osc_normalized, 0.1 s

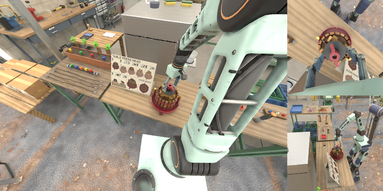R 446 19 1022, 0 0 -100, -62 78 0, 90. Base. Camera -8 145 1541, 56 8 -83, 14 -99 0

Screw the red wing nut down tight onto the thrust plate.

[-0.102, 0.011, -0.001, -0.001, 0.003, 0.094, -0.30, 0.000, 0.000, 0.000]
